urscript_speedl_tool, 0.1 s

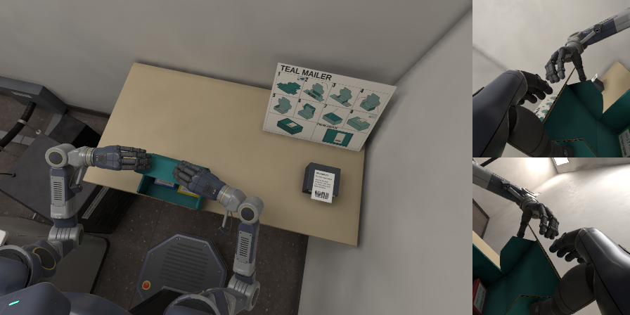R -152 824 207, -54 64 55, -71 -69 11, 81, tips 15 -1 124, 21 95 126, 4 96 126, -12 95 122, -27 95 107. L -311 822 251, 75 64 18, -66 70 28, 84, tips 15 3 124, 21 -96 125, 4 -96 125, -13 -97 122, -27 -98 106. Base. Camera 1883, 0 95 32, 100 0 0

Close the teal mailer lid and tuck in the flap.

speedl(in_tool([0.000, 0.004, 0.004, -0.02, 0.02, 0.03]), a=5) # right
rq_move(27) # right
set_thumb([0.000, 0.000, 0.000]) # right
set_index([0.000, 0.000, 0.000]) # right
set_middle([0.000, 0.000, 0.000]) # right
set_ring([0.000, 0.000, 0.000]) # right
set_little([0.000, 0.000, 0.000]) # right
speedl(in_tool([0.000, 0.000, 0.000, 0.00, 0.00, 0.00]), a=5) # left
rq_move(33) # left
set_thumb([0.000, 0.000, 0.000]) # left
set_index([0.000, 0.000, 0.000]) # left
set_middle([0.000, 0.000, 0.000]) # left
set_ring([0.000, 0.000, 0.000]) # left
set_little([0.000, 0.000, 0.000]) # left
set_base([0.000, 0.000, 0.00])
